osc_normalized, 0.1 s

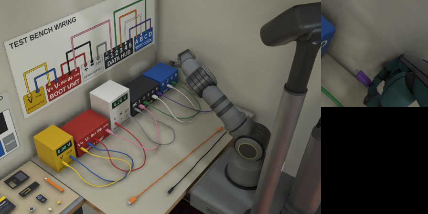R 503 -325 54, 7 1 -100, -3 -100 -1, 0, tips 15 34 90, 16 45 91, 5 38 53. Base. Camera -226 906 995, 47 -64 -61, -80 -61 2

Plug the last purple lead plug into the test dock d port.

[0.075, 0.001, -0.031, -0.024, 0.012, 0.026, 1.00, 0.000, 0.000, 0.000, 0.000, 0.000, 0.000, 0.000, 0.000, 0.000, 0.000, 0.000, 0.000]
